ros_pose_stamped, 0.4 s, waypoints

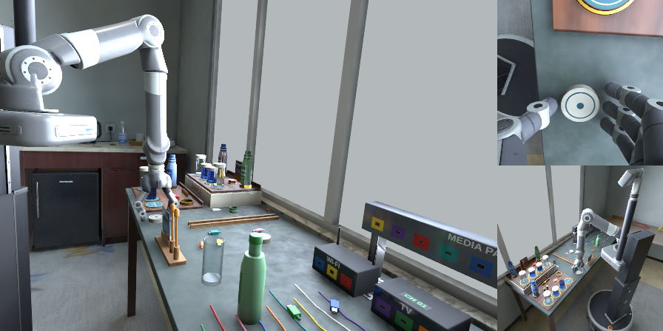R 311 311 26, 3 1 -100, 89 45 3, 68, tips 0 -47 176, 30 44 178, 0 45 178, -30 45 178. Base. Camera 628 -779 421, 3 99 -15, 100 -2 8
pose: {position: {x: 0.3105, y: 0.3110, z: 0.0262}, orientation: {x: 0.525, y: 0.851, z: 0.012, w: 0.008}}
gripper: {position: 0.0683}
thumb: {thumb_x: 0.0000, thumb_y: -0.0468, thumb_z: 0.1761}
index: {index_x: 0.0303, index_y: 0.0444, index_z: 0.1782}
middle: {middle_x: 0.0000, middle_y: 0.0448, middle_z: 0.1781}
ring: {ring_x: -0.0303, ring_y: 0.0445, ring_z: 0.1783}
base: {forward: 0.0000, left: 0.0000, turn_left: 0.000}

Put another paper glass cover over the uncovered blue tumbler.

pose: {position: {x: 0.3105, y: 0.3112, z: 0.0253}, orientation: {x: 0.524, y: 0.852, z: 0.012, w: 0.008}}
gripper: {position: 0.0502}
thumb: {thumb_x: 0.0000, thumb_y: -0.0350, thumb_z: 0.1761}
index: {index_x: 0.0303, index_y: 0.0328, index_z: 0.1782}
middle: {middle_x: 0.0000, middle_y: 0.0322, middle_z: 0.1781}
ring: {ring_x: -0.0303, ring_y: 0.0329, ring_z: 0.1783}
base: {forward: -0.0001, left: 0.0000, turn_left: 0.000}
